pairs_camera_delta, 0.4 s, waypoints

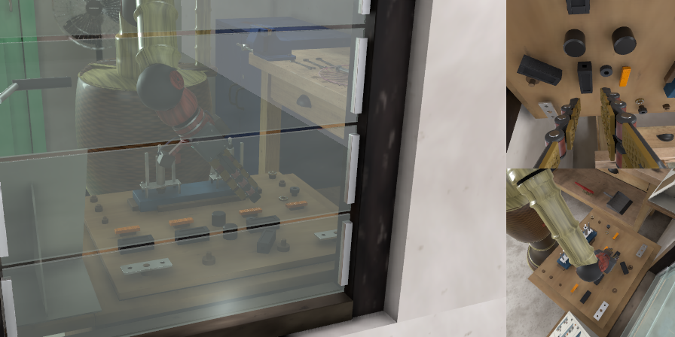R -11 41 1327, 55 66 51, -39 -33 86, 28. Base. Camera 596, 2 -94 -34

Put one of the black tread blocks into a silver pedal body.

position x=+7 y=+55 z=+17 rotation rx=+0.0 ry=+1.1 rz=-1.6 | base forward=+0 left=+0 turn_left=+0.0
